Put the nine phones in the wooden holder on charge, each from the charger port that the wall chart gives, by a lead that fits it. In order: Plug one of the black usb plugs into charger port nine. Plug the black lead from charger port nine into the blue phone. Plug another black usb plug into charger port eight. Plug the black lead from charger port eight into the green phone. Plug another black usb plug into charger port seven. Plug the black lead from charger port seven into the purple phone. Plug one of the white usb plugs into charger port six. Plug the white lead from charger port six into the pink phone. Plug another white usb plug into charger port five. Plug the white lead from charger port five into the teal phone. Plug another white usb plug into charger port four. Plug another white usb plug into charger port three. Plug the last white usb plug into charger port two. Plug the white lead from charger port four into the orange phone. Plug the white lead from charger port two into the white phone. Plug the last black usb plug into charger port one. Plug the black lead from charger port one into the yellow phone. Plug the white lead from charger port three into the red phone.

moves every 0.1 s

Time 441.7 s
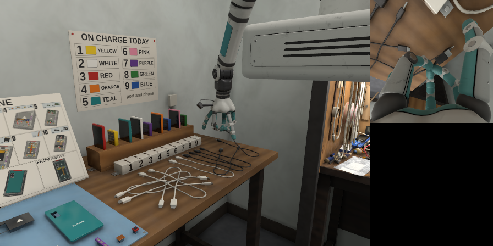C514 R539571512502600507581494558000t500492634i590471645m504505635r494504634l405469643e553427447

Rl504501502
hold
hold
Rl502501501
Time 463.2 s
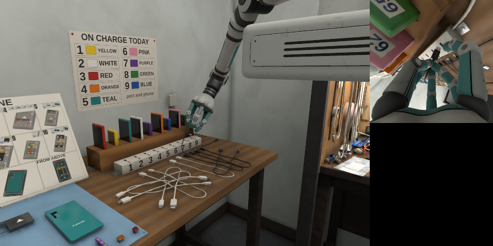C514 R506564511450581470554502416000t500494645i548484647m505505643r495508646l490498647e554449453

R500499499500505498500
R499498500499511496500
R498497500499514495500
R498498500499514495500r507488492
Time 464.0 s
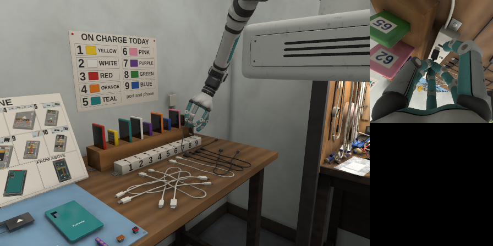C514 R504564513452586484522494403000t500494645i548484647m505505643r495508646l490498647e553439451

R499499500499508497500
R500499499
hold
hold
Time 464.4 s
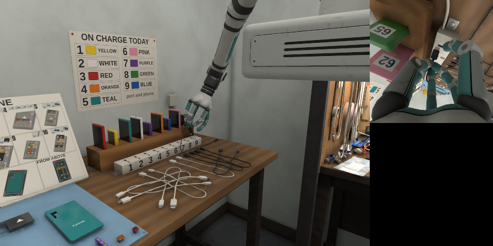C514 R504564513453587486515493401000t500494645i548484647m505505643r495508646l490498647e552438450

hold
hold
hold
hold
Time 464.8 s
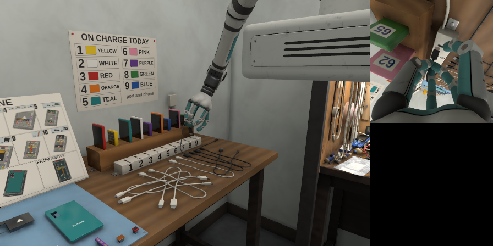C514 R504564513453587486515493401000t500494645i548484647m505505643r495508646l490498647e552438450

hold
hold
hold
hold
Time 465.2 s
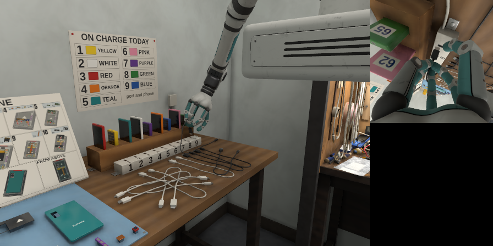C514 R504564513453587486515493401000t500494645i548484647m505505643r495508646l490498647e552438450

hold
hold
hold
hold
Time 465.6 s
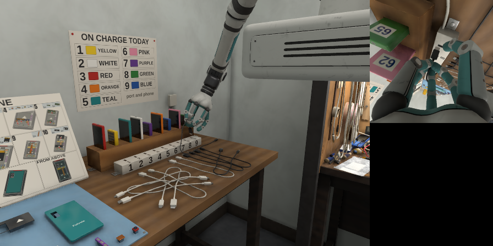C514 R504564513453587486515493401000t500494645i548484647m505505643r495508646l490498647e552438450

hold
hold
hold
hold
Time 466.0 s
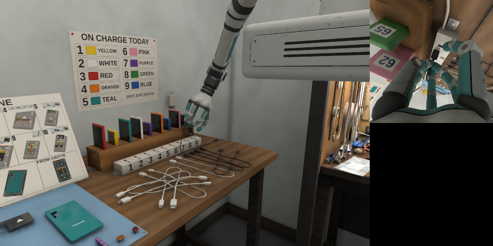C514 R504564513453587486515493401000t500494645i548484647m505505643r495508646l490498647e552438450

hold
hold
R502502497
R503504496
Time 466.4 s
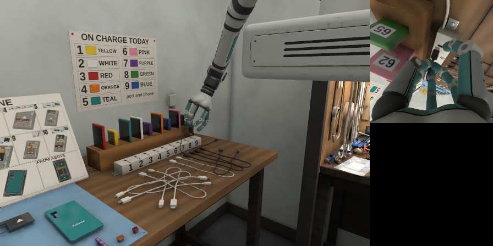C514 R504564513453587486515493401000t500494645i548484647m505505643r495508646l490498647e552438450

R502505496
R500503497
R499503497
R498502496
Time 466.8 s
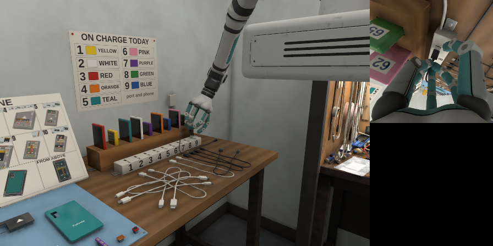C514 R504566512453587487515493401000t500494645i548484647m505505643r495508646l490498647e552439451

R498502496
R498502496
R499503496
R499503498
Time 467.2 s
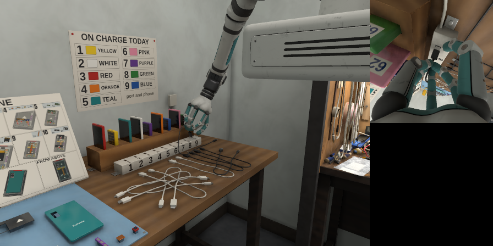C514 R503567511453587486515493401000t500494645i548484647m505505643r495508646l490499647e551439451

R502503501
R504503505
R506503507
R506505507
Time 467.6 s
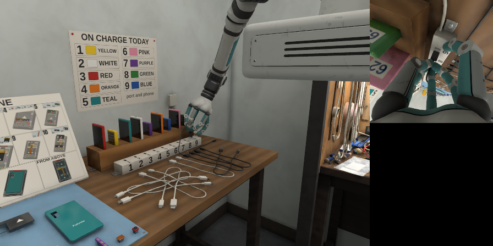C514 R504568512453587486515493401000t500494645i548484647m505505643r495508646l490499647e552441451

R505507505
R503509502
R502510499
R502510498
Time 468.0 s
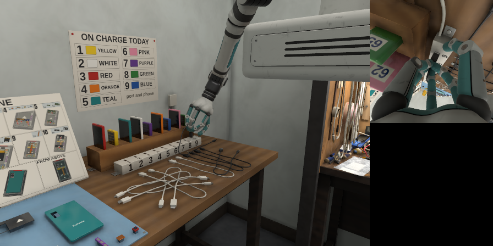C514 R505570514453587486515493401000t500495644i548484647m505505643r495508646l490499647e553444452

R501508498m491490491
R500507498
R500503498
R500499498
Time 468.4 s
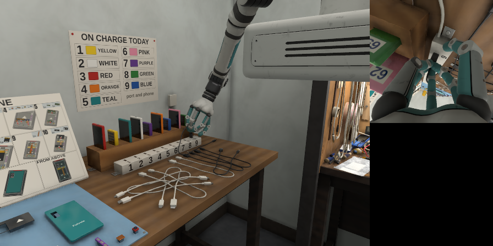C514 R506570514453587487515493401000t500495644i548484647m505504642r495508646l490499647e553444452

R500497498r507488491
R500496498
hold
hold
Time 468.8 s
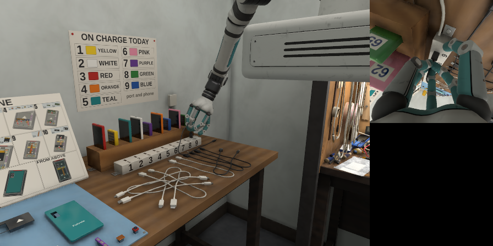C514 R505569514453587486515493401000t500495644i548484647m505504642r495508646l490499647e552442452

hold
Rt500499498m503507504r496504500l496497500
Rt500491500m502506501r495505501l494496501
Rt500491499r495505500
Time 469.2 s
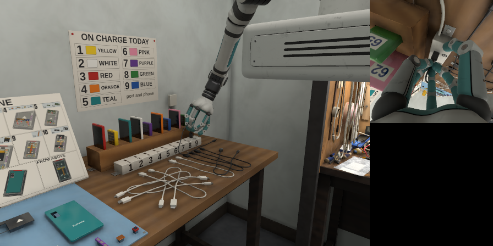C514 R505569514453587486515493401007t500490643i548484647m507507643r492512646l486496648e552442452

Rt500491499m503506500r495505500l494497500
Rt500488501m504506500r495506500l494498500
Rt500486502m504506500r496505501l494498500
Rt500484503m505507501l496498499
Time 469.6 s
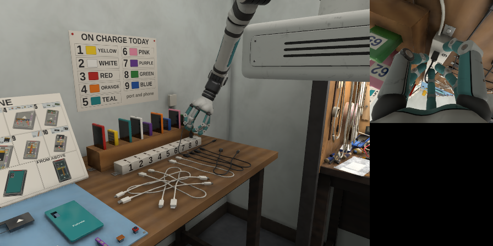C514 R505569514453587486515493401026t500476645i548484647m510514643r488517646l480494648e552442452

Rt500485503m505508502l498499499
Rm506508502
Rt500495501m506509502
Rm506509502
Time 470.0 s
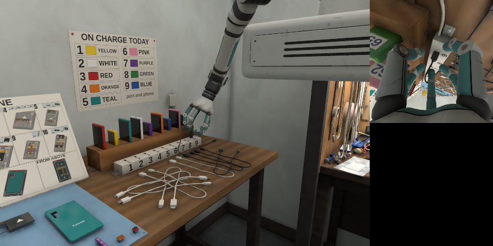C514 R505569514453587486515493401042t500464647i548484647m517523645r487518647l479493647e553442452

hold
R502498499
R508494502
R515489505
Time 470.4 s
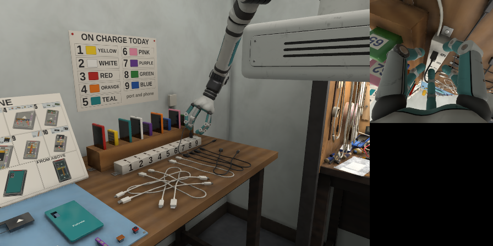C514 R508567515453587487515493401046t500464647i548484647m520528646r487518647l479493647e553442452

R520483506
R522477504
R524474497
R524475489
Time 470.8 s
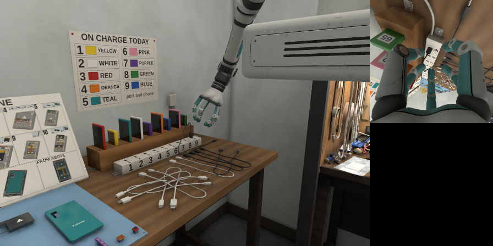C514 R517558515453587487515493401046t500464647i548484647m520528646r487518647l479493647e559434451

R521478486
R515483486
R508491491
hold
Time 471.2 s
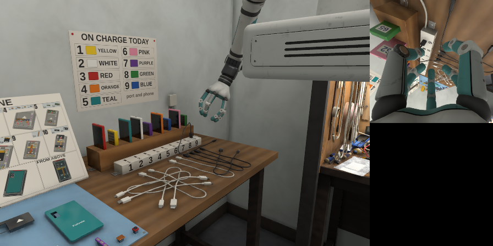C514 R523553511453587487515493401046t500464647i548484647m520528646r487518647l479493647e562425448

R500499499
hold
R501499499501499500500t500494498i527492501m505506498r502497491l470490507
R502499500504492500500t500498494i565479482m503503494r502497486l411471485
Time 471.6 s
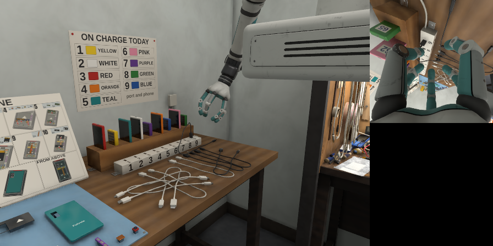C514 R523553511453587487517494402048t500461646i560481649m521530646r489516642l467489651e562425448

R502498501509483500500t500502490m500500490l412472481
R502498502512476500500t500508488m497495488
R502499503514473500500t500510491m495493491l475492483
R503499504514472500500t500509495m494492495
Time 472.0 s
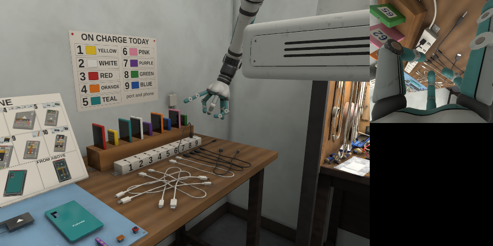C514 R524553512458590487550511414037t500470633i612463629m518525633r489515633l389464631e561425448

R503499504513472500500i501500499m493491499
R503499503513472500500t500504500m493491500
R503499503513472500500t500505500m497496500
R503498503512471500500t500506500m497496500
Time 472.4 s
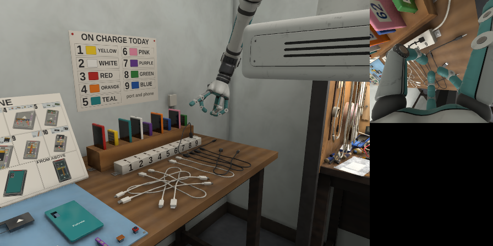C514 R525553514463592488577523441027t500475633i613464629m512517633r489515633l388463629e560425448

R503498503512471500500t500505500
R503499503512471500500m500499500
R503499503511471500500t500503498i498500501m498497498r502497498l501500501
R502499503511471499500t500501500i500499500m500499500r500499500l500500499
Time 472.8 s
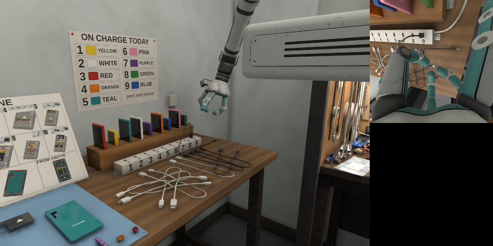C514 R526553516468594489594530484022t500480633i612464629m511515633r489515632l387463629e559425448

R503499503510471499500t500502499i500500501m499498499r501499499l501500500
R503499503510470499500t500504498i497501503m498497498r502498498l503501502
R503499503510470499500t500501500i500501500m500501500r500501500l499500499
R503499503509470499500t500500501i501500499m500501501r499501501l499500500
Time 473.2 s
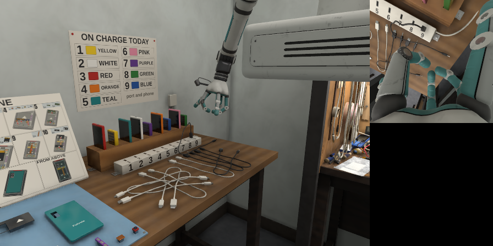C514 R528553518475596491589526536017t500483631i611464631m510513632r491513631l389464630e558426448

R503499503508470499500
R503499503508470499500l499500499
R503499503508470499500
R503499503508470498500
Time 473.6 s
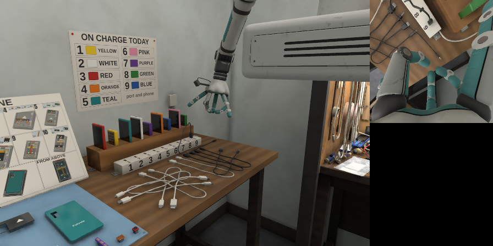C514 R529553520481598492564518574019t500482633i613464629m510514633r490514632l388464630e557426448

R502500503507470498500
R502500504507470498500
R503500503506469498500
R503500503506469498500
